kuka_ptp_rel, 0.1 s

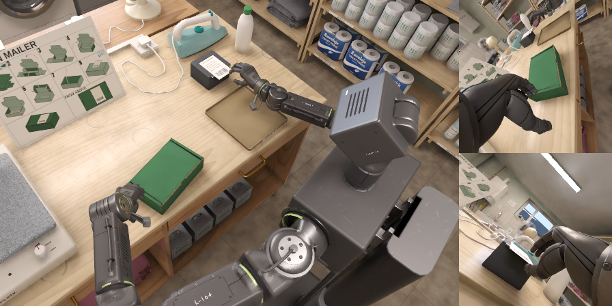R joints 13 41 -21 91 -46 -21 89, 635 -342 953, 78 -7 -62, 61 -5 79, 24, tips 12 21 104, 18 57 105, 4 57 105, -11 58 103, -23 60 92. L joints 95 76 -108 109 106 -44 -32, 472 279 997, 0 0 -100, -55 83 0, 60, tips 13 -3 104, 17 -76 105, 3 -76 105, -10 -76 102, -23 -78 91. Torso joints 777. Base. Camera 49 502 1945, 31 -47 -83, -76 -65 9

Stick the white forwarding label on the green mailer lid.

R: PTP_REL {A1 -0.03, A2 -0.04, A3 0.04, A4 -0.03, A5 -0.10, A6 0.04, A7 0.05}
R: GRIP(23.7)
L: GRIP(60.6)
